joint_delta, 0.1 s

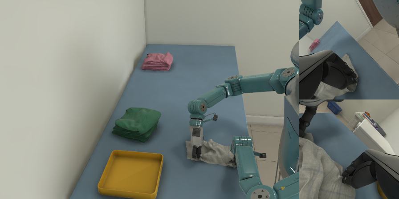R joints 62 47 -63 99 87 -61 -37, 488 -157 21, -1 0 -100, 21 98 0, 0, tips 14 39 124, 21 50 126, 4 49 125. L joints 72 14 -90 110 63 -53 0, 319 -110 22, -1 -6 -100, 10 99 -6, 0, tips 13 -39 124, 21 -46 124, 8 -49 124. Torso joints 250. Base. Camera 659 904 966, 3 -86 -52, -100 -1 -4

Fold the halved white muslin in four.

R519495508494510480505500t506535482i497476487m501489494 L514500512513512485510501t506466483i497521488m498509495 B500500500
